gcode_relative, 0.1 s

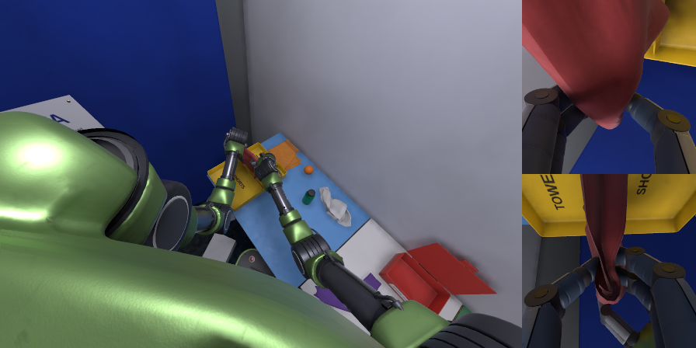R 555 271 224, 25 62 -75, -92 38 0, 2, tips 0 -13 147, 12 6 148, -12 7 148. L 609 389 221, 62 5 -78, -61 65 -45, 3, tips 0 10 147, 12 -11 147, -12 -9 148. Base. Camera 94 30 1001, 45 21 -87, 42 -91 0

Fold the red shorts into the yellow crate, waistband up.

T1 G91 G1 X0.0 Y0.0 Z0.0 A0.0 B0.0 C0.0 S0.0
T2 G91 G1 X0.0 Y0.3 Z0.2 A0.0 B0.0 C0.0 S0.0
